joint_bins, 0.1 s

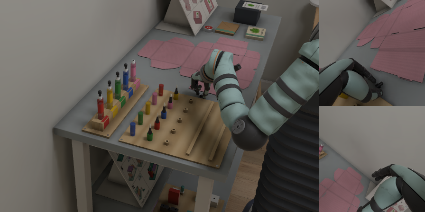R joints 116 76 -70 123 -123 106 -139, 419 -157 423, 0 0 -100, 100 0 0, 81, tips 13 -10 103, 18 89 104, 3 90 105. L joints 25 30 -40 112 45 -82 61, 429 73 8, -5 -13 -99, -94 35 0, 8, tips 13 -25 105, 13 -54 105, 6 -37 62. Torso joints 273. Base. Camera -19 1213 765, 39 -73 -56, -87 -50 5

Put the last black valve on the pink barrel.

128 128 128 128 128 128 128 255 128 128 128 128 128 128 128 128 128 128 128 128 127 128 129 128 27 128 128 128 128 128 128 128 128 128 128 128 128 128
